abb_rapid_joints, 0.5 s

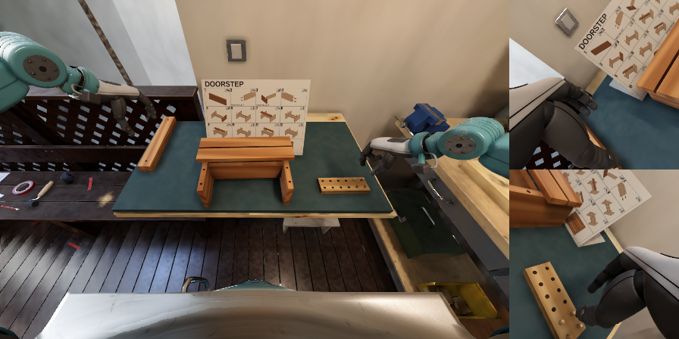R joints 57 80 -63 110 77 -47 7, 456 -363 166, 0 0 -100, 91 42 0, 14, tips 15 25 124, 15 64 125, 6 44 74. L joints 87 66 -74 99 80 -64 16, 532 331 278, 0 -1 -100, -95 32 -1, 71, tips 15 -4 124, 21 -90 125, 4 -90 125. Torso joints 408. Base. Head 0 52. Camera 113 0 583, 62 0 -78, 0 -100 0
T_ROB_R: MoveAbsJ [56.9,79.5,-63.1,110.1,77.2,-46.6,6.6], vmax, fine, tool0;
T_ROB_R: g_MoveTo 14.4;
T_ROB_R: Set_thumb [15.4,24.7,124.5];
T_ROB_R: Set_index [15.3,64.5,125.4];
T_ROB_R: Set_middle [6.2,43.6,74.3];
T_ROB_L: MoveAbsJ [86.8,65.6,-74.1,98.8,79.5,-64.0,15.6], vmax, fine, tool0;
T_ROB_L: g_MoveTo 71.4;
T_ROB_L: Set_thumb [14.7,-3.7,124.2];
T_ROB_L: Set_index [20.9,-89.9,125.5];
T_ROB_L: Set_middle [3.8,-90.4,124.8];
Set_torso [407.9];
Set_base [0.0,0.0,0.0];
Set_head [-0.1,51.5];

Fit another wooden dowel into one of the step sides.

T_ROB_R: MoveAbsJ [47.5,77.2,-67.5,101.8,75.8,-32.9,0.0], vmax, fine, tool0;
T_ROB_R: g_MoveTo 0.0;
T_ROB_R: Set_thumb [16.5,41.2,121.0];
T_ROB_R: Set_index [17.9,49.6,121.6];
T_ROB_R: Set_middle [6.2,43.4,71.9];
T_ROB_L: MoveAbsJ [86.8,65.5,-74.1,98.8,79.4,-64.0,15.7], vmax, fine, tool0;
T_ROB_L: g_MoveTo 71.5;
T_ROB_L: Set_thumb [14.7,-3.6,124.2];
T_ROB_L: Set_index [20.8,-90.3,124.7];
T_ROB_L: Set_middle [3.8,-90.6,124.8];
Set_base [0.1,0.0,0.0];
Set_head [0.0,51.4];
